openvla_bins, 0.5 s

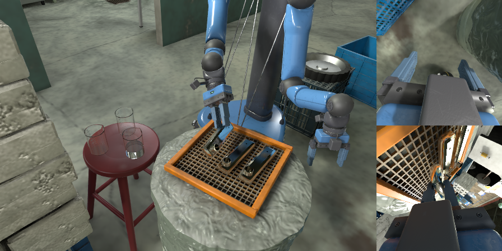R 112 -6 901, 13 96 -24, 66 -26 -70, 24. L 492 130 976, 3 87 48, -100 -2 9, 94. Camera 1303, 0 -78 -63

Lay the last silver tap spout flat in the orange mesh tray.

128 141 138 128 128 128 1 128 128 128 128 128 128 255
